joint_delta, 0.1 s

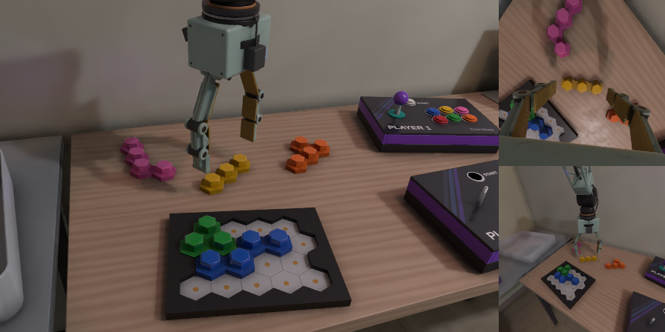R joints -8 58 79 0 42 -28, 948 123 71, 0 0 -100, 58 -81 0, 131. Torso joints 178. Base. Camera 308 323 491, 77 -30 -57, -32 -94 6

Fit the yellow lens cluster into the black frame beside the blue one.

R500502499500499500501 B500500500
